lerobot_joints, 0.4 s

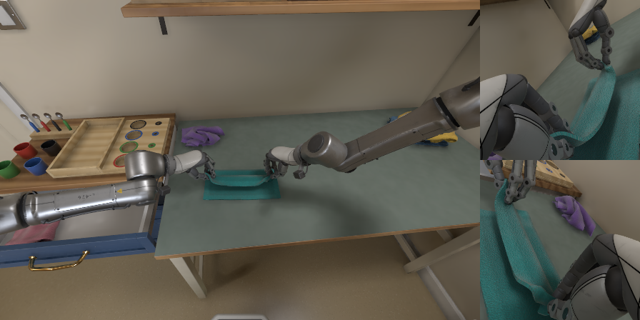R joints 94 55 -132 109 -20 -14 128, 589 -113 848, 3 10 -99, 73 68 9, 0, tips 18 47 131, 18 64 135, 6 64 136, -11 54 130. L joints 41 61 -69 118 31 -20 37, 587 109 848, 19 -35 -92, -56 73 -39, 0, tips 18 -45 134, 25 -58 136, 6 -56 135, -11 -51 132. Torso joints 696. Base. Head 0 46. Camera 136 1 1396, 69 0 -72, 0 -100 0
{"right_j1.pos": 94.5, "right_j2.pos": 55.3, "right_j3.pos": -131.7, "right_j4.pos": 109.2, "right_j5.pos": -20.3, "right_j6.pos": -14.5, "right_j7.pos": 128.4, "right_grip.pos": 0, "right_thumb_x.pos": 18.2, "right_thumb_y.pos": 47.2, "right_thumb_z.pos": 131.4, "right_index_x.pos": 17.5, "right_index_y.pos": 64.1, "right_index_z.pos": 135.0, "right_middle_x.pos": 5.5, "right_middle_y.pos": 63.5, "right_middle_z.pos": 135.6, "right_ring_x.pos": -11.3, "right_ring_y.pos": 54.3, "right_ring_z.pos": 130.4, "left_j1.pos": 41.3, "left_j2.pos": 60.6, "left_j3.pos": -68.5, "left_j4.pos": 118.2, "left_j5.pos": 31.2, "left_j6.pos": -19.6, "left_j7.pos": 36.9, "left_grip.pos": 0, "left_thumb_x.pos": 17.7, "left_thumb_y.pos": -45.1, "left_thumb_z.pos": 133.9, "left_index_x.pos": 25.3, "left_index_y.pos": -57.9, "left_index_z.pos": 136.1, "left_middle_x.pos": 5.8, "left_middle_y.pos": -56.1, "left_middle_z.pos": 134.9, "left_ring_x.pos": -11.4, "left_ring_y.pos": -51.1, "left_ring_z.pos": 131.6, "t1.pos": 696.3, "forward.pos": 0.0, "left.pos": 0.0, "turn_left.pos": 0.0, "pan.pos": 0.1, "tilt.pos": 45.9}

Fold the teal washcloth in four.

{"right_j1.pos": 89.6, "right_j2.pos": 54.9, "right_j3.pos": -131.2, "right_j4.pos": 111.4, "right_j5.pos": -24.6, "right_j6.pos": -22.7, "right_j7.pos": 127.4, "right_grip.pos": 0, "right_thumb_x.pos": 21.2, "right_thumb_y.pos": 75.9, "right_thumb_z.pos": 115.8, "right_index_x.pos": 21.3, "right_index_y.pos": 42.2, "right_index_z.pos": 125.8, "right_middle_x.pos": 5.7, "right_middle_y.pos": 50.5, "right_middle_z.pos": 129.5, "right_ring_x.pos": -11.2, "right_ring_y.pos": 54.4, "right_ring_z.pos": 130.5, "left_j1.pos": 32.7, "left_j2.pos": 57.9, "left_j3.pos": -64.2, "left_j4.pos": 118.1, "left_j5.pos": 23.3, "left_j6.pos": -19.5, "left_j7.pos": 34.9, "left_grip.pos": 0, "left_thumb_x.pos": 22.4, "left_thumb_y.pos": -81.7, "left_thumb_z.pos": 113.3, "left_index_x.pos": 19.9, "left_index_y.pos": -35.2, "left_index_z.pos": 124.0, "left_middle_x.pos": 5.5, "left_middle_y.pos": -45.1, "left_middle_z.pos": 128.8, "left_ring_x.pos": -11.4, "left_ring_y.pos": -51.0, "left_ring_z.pos": 131.6, "t1.pos": 696.2, "forward.pos": 0.0, "left.pos": 0.0, "turn_left.pos": 0.0, "pan.pos": 0.1, "tilt.pos": 45.9}
